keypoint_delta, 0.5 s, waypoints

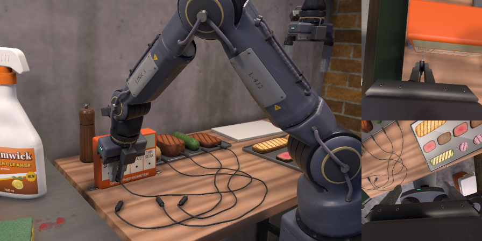R 353 86 939, 0 100 0, 95 0 30, 110. L -158 357 796, -23 92 32, 80 -1 60, 12. Camera 412, 1 25 97, 100 -2 0

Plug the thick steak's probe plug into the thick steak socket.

R500500500500500500500500500 L498501503490499493508499507
